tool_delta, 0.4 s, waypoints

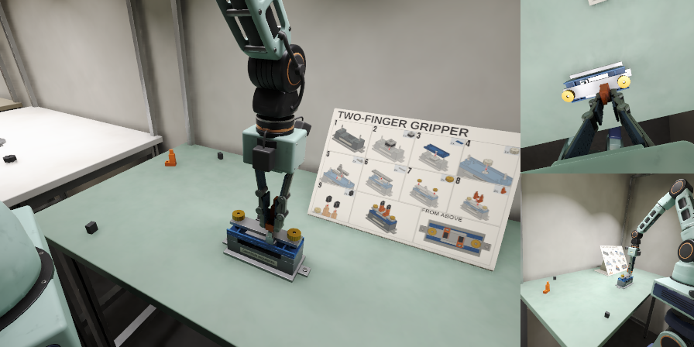R 28 334 439, 1 100 0, 89 -1 -47, 17. Base. Camera 460, 1 47 88, 100 -1 0

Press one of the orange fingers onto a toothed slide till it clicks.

R500499507501500500491
